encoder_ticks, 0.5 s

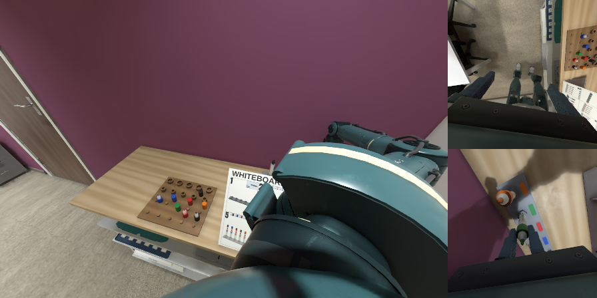R joints 105 120 -115 59 90 -76 110, 46 -767 138, 1 0 -100, -17 98 0, 24. L joints 125 39 -98 106 -60 96 -113, 393 140 443, 0 0 -100, 0 -100 0, 110. Torso joints 489. Base. Head -52 36. Camera 83 -68 633, 50 -64 -59, -79 -62 0
3244,3416,738,2714,3074,1187,3298,24,3467,2486,937,3251,1363,3145,764,110,489,0,0,2048,1457,2458

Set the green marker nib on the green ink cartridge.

3244,3418,736,2717,3074,1189,3300,34,3468,2487,937,3251,1364,3146,764,110,489,0,0,2048,1457,2458
